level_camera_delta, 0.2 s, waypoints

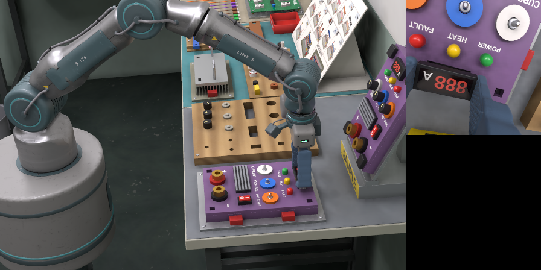R 166 965 1335, -1 100 10, -4 -10 99, 62. Base. Camera 1827, -4 54 84, 100 7 0

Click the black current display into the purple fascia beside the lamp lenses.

R499504499500500500490 B500500500
